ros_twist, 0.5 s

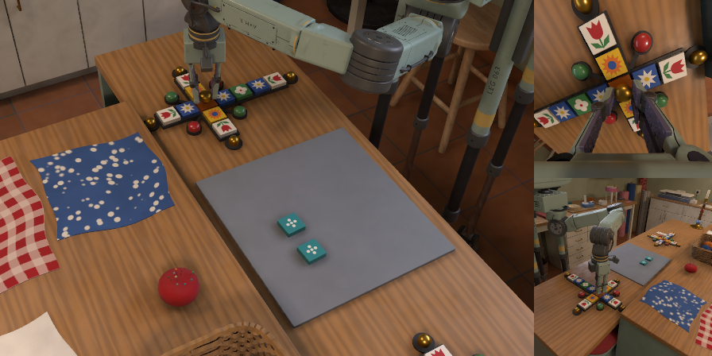R 639 -278 51, -1 0 -100, 77 -63 0, 27. Camera 1446 625 1054, -52 -45 -73, -70 72 5

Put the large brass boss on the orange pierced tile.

twist: {linear: {x: 0.000, y: 0.001, z: -0.017}, angular: {x: 0.00, y: 0.00, z: 0.00}}
gripper: {position: 0.000}
